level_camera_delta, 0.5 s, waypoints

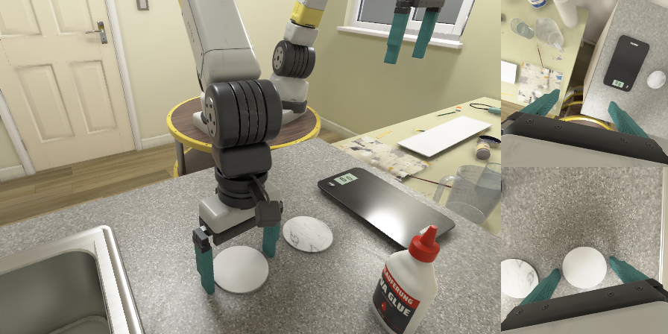R -7 384 319, 0 100 0, -80 0 -60, 110. L 356 118 693, 0 100 0, -80 0 -60, 110. Camera 396, 1 52 85, 100 -2 0

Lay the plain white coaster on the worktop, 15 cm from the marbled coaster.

R499459500500500500500 L500500500500500500500
